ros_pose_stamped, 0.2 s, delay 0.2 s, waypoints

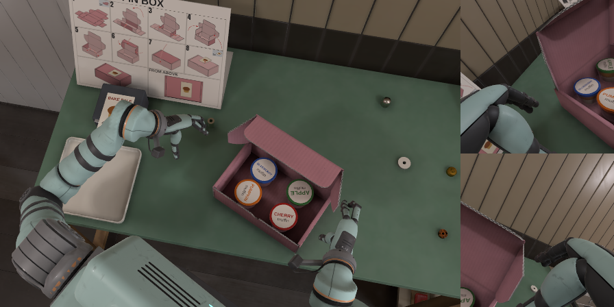R 431 -136 238, 40 33 -86, 91 -5 40, 78, tips 13 -6 104, 17 82 106, 3 86 106. L 420 246 172, -6 -34 -94, -98 18 0, 80, tips 13 7 104, 18 -85 106, 3 -86 105. Base. Camera 69 -109 1347, 30 21 -93, 57 -82 0
right_pose: {position: {x: 0.4309, y: -0.1360, z: 0.2379}, orientation: {x: 0.675, y: 0.688, z: 0.266, w: 0.028}}
right_gripper: {position: 0.0777}
right_thumb: {thumb_x: 0.0133, thumb_y: -0.0065, thumb_z: 0.1045}
right_index: {index_x: 0.0175, index_y: 0.0819, index_z: 0.1064}
right_middle: {middle_x: 0.0034, middle_y: 0.0856, middle_z: 0.1055}
left_pose: {position: {x: 0.4200, y: 0.2462, z: 0.1717}, orientation: {x: 0.629, y: -0.757, z: 0.112, w: 0.134}}
left_gripper: {position: 0.0798}
left_thumb: {thumb_x: 0.0126, thumb_y: 0.0071, thumb_z: 0.1042}
left_index: {index_x: 0.0179, index_y: -0.0851, index_z: 0.1056}
left_middle: {middle_x: 0.0033, middle_y: -0.0855, middle_z: 0.1054}
base: {forward: 0.0000, left: 0.0000, turn_left: 0.000}

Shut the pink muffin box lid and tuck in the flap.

right_pose: {position: {x: 0.4617, y: -0.1727, z: 0.2315}, orientation: {x: 0.665, y: 0.689, z: 0.260, w: -0.120}}
right_thumb: {thumb_x: 0.0132, thumb_y: -0.0067, thumb_z: 0.1050}
right_index: {index_x: 0.0175, index_y: 0.0848, index_z: 0.1058}
right_middle: {middle_x: 0.0034, middle_y: 0.0855, middle_z: 0.1055}
left_pose: {position: {x: 0.4674, y: 0.2397, z: 0.1800}, orientation: {x: 0.623, y: -0.732, z: 0.185, w: 0.204}}
left_gripper: {position: 0.0796}
left_thumb: {thumb_x: 0.0126, thumb_y: 0.0073, thumb_z: 0.1048}
left_index: {index_x: 0.0180, index_y: -0.0859, index_z: 0.1056}
left_middle: {middle_x: 0.0033, middle_y: -0.0851, middle_z: 0.1052}
base: {forward: 0.0000, left: 0.0001, turn_left: 0.001}
